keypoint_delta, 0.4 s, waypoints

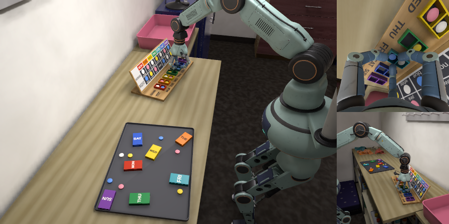R 58 709 1243, -1 100 1, -95 -1 30, 24, tips 0 -20 132, 18 10 132, -17 10 133. Base. Camera 741, 0 64 77, 100 0 0

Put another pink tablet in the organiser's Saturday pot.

R499474461504501499495500501t500498500i500500500m499501500
